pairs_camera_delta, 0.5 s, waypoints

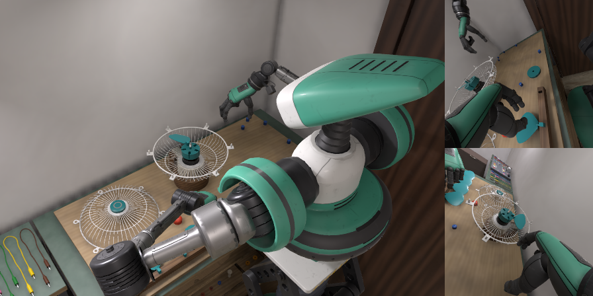R 56 -117 1524, -5 75 66, -98 8 -16, 78, tips 15 0 124, 23 93 125, 6 93 125, -10 40 65, -22 39 59. L -48 226 1305, -2 73 68, -39 62 -68, 20, tips 16 -29 124, 24 -64 126, 6 -64 125, -10 -40 66, -21 -40 59. Base. Camera 1159, 4 -74 -67

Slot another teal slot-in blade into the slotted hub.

R: position x=+0 y=+0 z=+0 grip=+1 thumb thumb_x=+0 thumb_y=+0 thumb_z=+0 middle middle_x=+0 middle_y=+0 middle_z=+0 ring ring_x=+0 ring_y=+0 ring_z=-1 little little_x=+0 little_y=+0 little_z=+0 | L: position x=+7 y=+42 z=-2 rotation rx=-1.3 ry=-1.0 rz=-0.5 grip=+1 thumb thumb_x=+0 thumb_y=+0 thumb_z=+0 index index_x=+1 index_y=-1 index_z=+0 middle middle_x=+0 middle_y=+0 middle_z=+0 ring ring_x=+0 ring_y=+0 ring_z=+0 little little_x=+0 little_y=+0 little_z=+0 | base forward=+0 left=+0 turn_left=+0.0
